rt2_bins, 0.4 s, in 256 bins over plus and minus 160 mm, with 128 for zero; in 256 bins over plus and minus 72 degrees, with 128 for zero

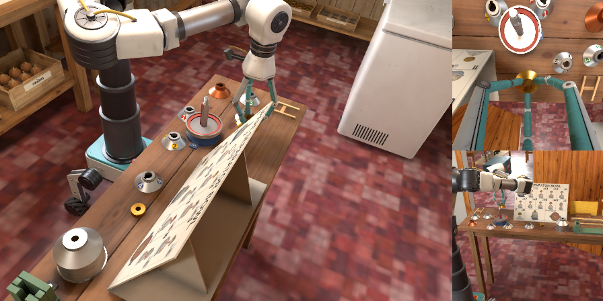R 586 -193 105, 0 0 -100, 51 86 0, 26, tips 0 -17 199, 17 10 199, -19 11 199. Base. Camera 750 -942 715, -20 69 -70, 92 38 11

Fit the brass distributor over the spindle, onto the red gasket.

0 117 126 159 128 129 58 239 128 128 128 128 128 128 128 128 128 128 128 128
